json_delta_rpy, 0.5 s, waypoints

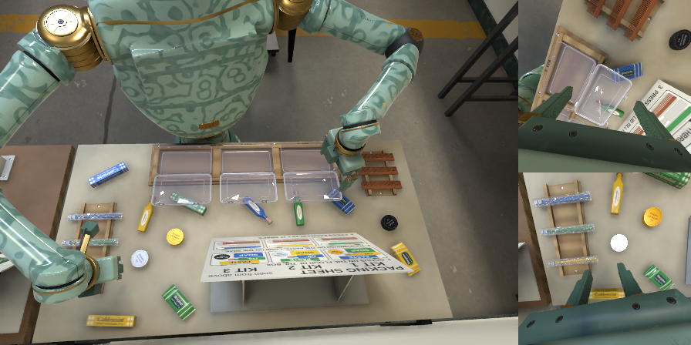R 470 -330 113, -19 3 -98, 15 99 0, 45. L 393 286 129, 0 0 -100, 100 0 0, 110. Base. Camera 685 -81 883, -41 20 -89, 33 94 6

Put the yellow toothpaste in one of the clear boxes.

{"right": {"position": {"x": 31.0, "y": -28.1, "z": -16.2}, "rotation": {"roll": 0.8, "pitch": 4.5, "yaw": -40.9}}, "left": {"position": {"x": -0.5, "y": 0.4, "z": -0.3}}, "base": {"forward": 0.2, "left": -0.3, "turn_left": 0.0}}
